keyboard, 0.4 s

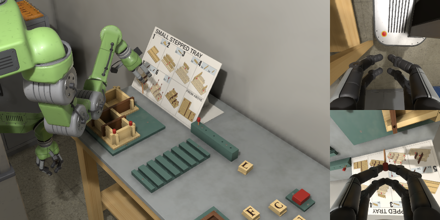R -85 1000 1531, 47 85 21, -42 1 91, 7, tips 18 -9 145, 18 13 145, -18 5 145, -18 -4 145. L -490 1350 1347, 0 100 0, -82 0 -57, 9, tips 18 13 147, 18 -12 146, -18 -12 147, -18 13 146. Base. Camera 1980, 0 61 79, 100 0 0

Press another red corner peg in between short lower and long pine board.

R> a72 w51 q9 x7 thumb 1 0 1 index -1 -1 0
